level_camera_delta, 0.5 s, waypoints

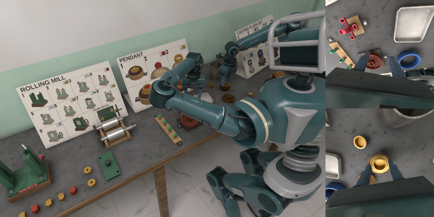R 333 698 990, 0 100 1, 72 -1 70, 48. L 116 663 803, -1 98 -18, 100 1 0, 56. Base. Camera 748, -4 67 74, 100 6 0

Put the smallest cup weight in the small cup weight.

R460476512 L500500500 B500500500
